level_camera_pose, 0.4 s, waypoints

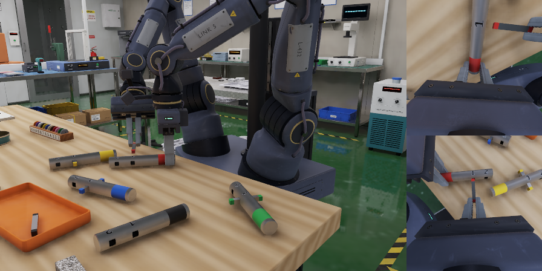R -176 246 828, 10 76 -64, -99 0 -15, 7. L -82 265 756, 0 100 0, -14 -1 99, 25. Camera 1132, 0 27 96, 100 1 0
R456562457510576436401500485007 L480566439500600500486499599025

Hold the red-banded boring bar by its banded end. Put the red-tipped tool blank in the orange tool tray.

R456553457510576436401500485000 L480566439500600500485500599000
